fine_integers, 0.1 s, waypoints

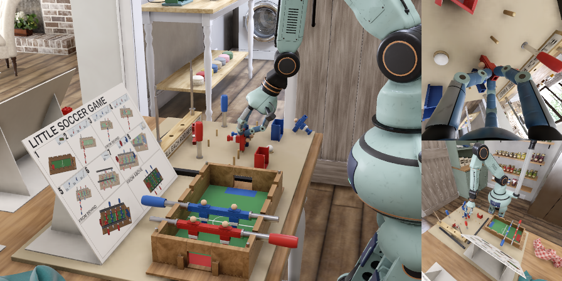R 414 -175 86, 48 -2 -88, 88 -4 48, 8, tips 0 -8 145, 12 6 147, -13 6 146. Base. Camera 125 1243 661, 25 -89 -39, -96 -26 -2
41446,-17456,8591,19803,18965,4769,829,0,-836,14545,1235,587,14664,-1297,627,14647,0,0,0

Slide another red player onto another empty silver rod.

42467,-16950,12827,19801,19041,4932,0,0,-242,14237,34,86,14059,-252,177,14121,-72,-32,1
